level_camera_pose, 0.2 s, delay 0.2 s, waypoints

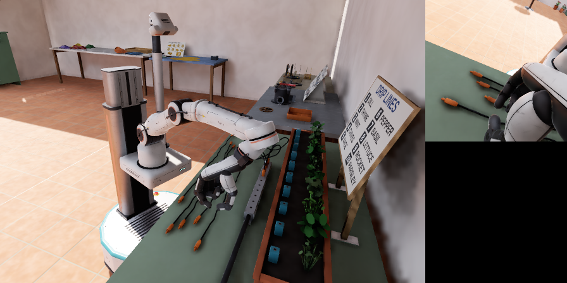R 24 553 651, -1 97 -26, -89 11 44, 5, tips 24 48 154, 25 86 157, 9 62 105, -14 57 94, -30 55 85. Base. Camera 1420, 1 43 90, 100 -3 0
R506638413499597474411511544005t500500500i500500500m500500500r500500500l500500500 B500500500

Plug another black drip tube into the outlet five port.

R498645400478587455407495537006t500499500i499500500r500501499
